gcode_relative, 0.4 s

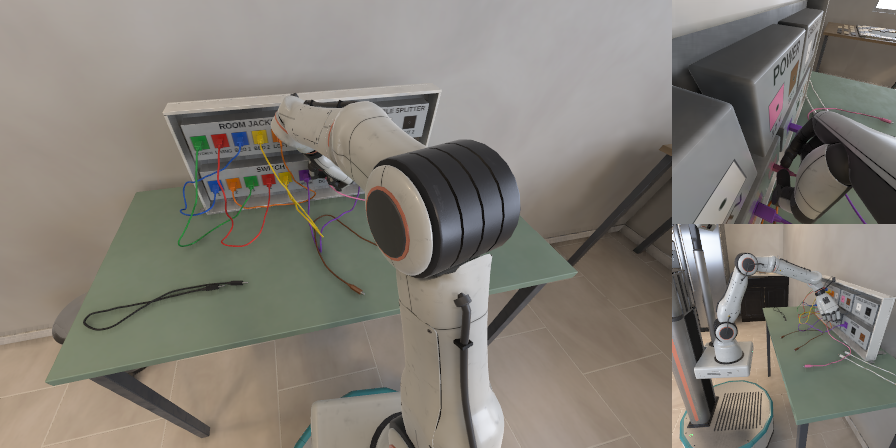R 724 111 93, 42 25 -87, 15 -97 -20, 0, tips 24 53 155, 26 79 158, 9 64 88, -15 61 79, -32 59 72. Base. Camera 22 149 582, 71 -7 -70, -10 -100 0

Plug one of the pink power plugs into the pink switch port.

G91 G1 X0.8 Y-1.1 Z-2.4
